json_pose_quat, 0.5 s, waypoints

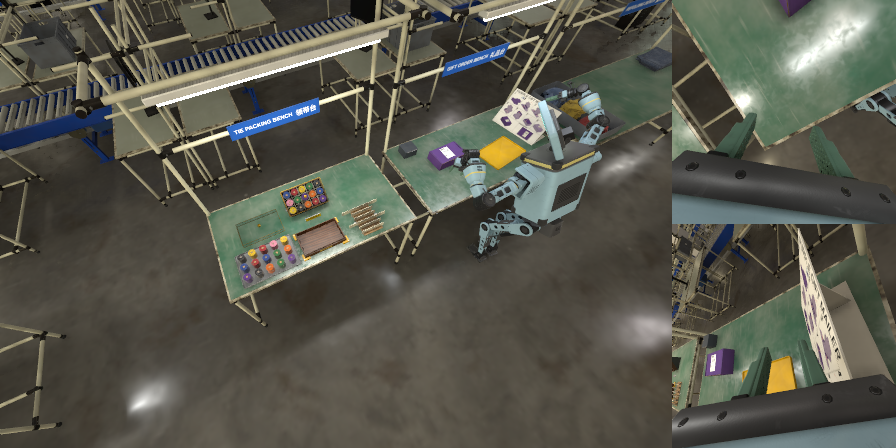R 600 -577 1129, 63 47 -62, 14 -85 -50, 35. L 349 498 1070, 22 0 -98, -68 -71 -16, 70. Base. Camera -496 1766 2548, 48 -19 -85, -42 -90 -4
{"right": {"position": [0.600, -0.577, 1.129], "rotation": [0.271, -0.899, 0.025, -0.344], "gripper": 0.035}, "left": {"position": [0.349, 0.498, 1.070], "rotation": [0.043, -0.920, 0.377, -0.103], "gripper": 0.070}, "base": [0.000, 0.000, 0.000]}

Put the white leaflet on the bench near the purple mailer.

{"right": {"position": [0.600, -0.576, 1.130]}, "left": {"position": [0.349, 0.499, 1.069]}, "base": [-0.001, -0.058, -0.001]}
